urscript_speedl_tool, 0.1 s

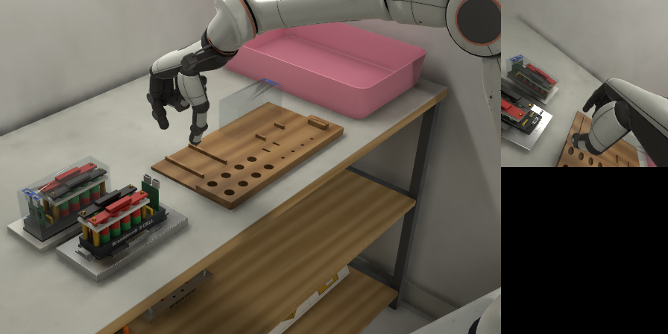R -111 671 1180, 0 100 0, -76 0 65, 37, tips 21 26 177, 22 107 178, 8 62 105, -14 57 94, -31 56 84. Camera 1604, 2 54 84, 100 -4 0

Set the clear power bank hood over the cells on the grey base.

speedl(in_tool([-0.233, 0.064, -0.014, -0.03, -0.04, 0.01]), a=5)
rq_move(163)
set_thumb([-0.010, 0.002, 0.000])
set_index([0.000, 0.000, 0.000])
set_middle([0.000, 0.000, 0.000])
set_ring([0.000, 0.000, 0.000])
set_little([0.000, 0.000, 0.000])
